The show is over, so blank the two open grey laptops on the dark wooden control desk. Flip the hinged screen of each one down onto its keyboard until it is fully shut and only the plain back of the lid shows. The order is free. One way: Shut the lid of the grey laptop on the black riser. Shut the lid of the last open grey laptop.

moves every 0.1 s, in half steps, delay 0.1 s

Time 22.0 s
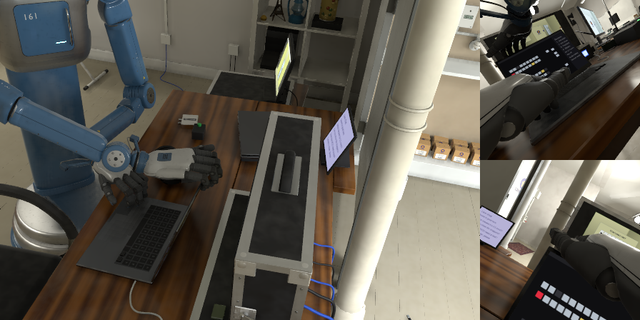C536 R481724533559579513580441494000t591635613i533617650m507619658r481611650l454600630e323647536 L415773553536584459431553549000t592364613i533386649m507375657r481383649l455403629e404742702

R412478518499492502500i500497499l501497499 Lm500510502r500511502
R396484523499492502500 Lm500510502r500512502
R390494523502490501500i500495498l501496499 Lm500510502r500512501
R390504523502488501500i500494498 Lm500511501r500512501
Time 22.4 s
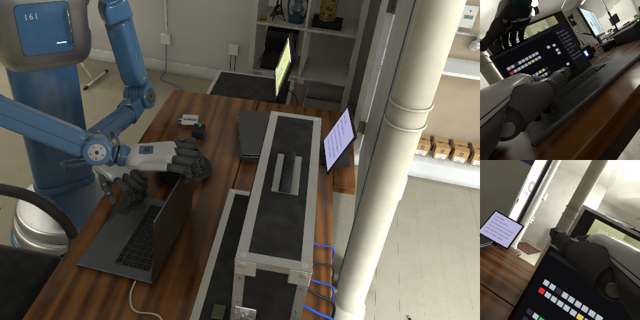C536 R463721537557581515582443499000t591635613i533618650m507619658r481611650l455599630e306643528 L416773553536584459431554549000t592364613i533386649m507377658r481385651l455403629e404742702

R391516522502488501500i500493498l500496498 Lr500513500
R393526523500490503500 Lm500512500r500513500
R396538523500490503500i500492498l500498499 Lr500514499
R403548521500488503500
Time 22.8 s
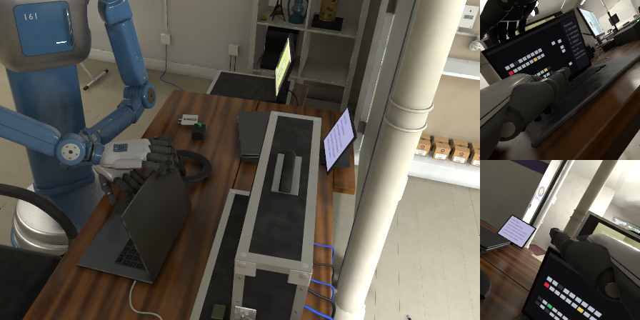C536 R444725542554582518583444505000t591635613i532617649m507619658r481611650l455596629e290641524 L416773553536584459431554549000t592364613i533386649m507379658r481386651l455403629e405742701

R414554517503488503500i500491498 Lm500512500r500514499
R429554514503490503500i501491498 L494532508
R444552511502492504500i501490497l500501501 L496512505496500507500r500514499
R454548509500494503500l500502501e490508500 L497494510493500505500m500512500r500514499
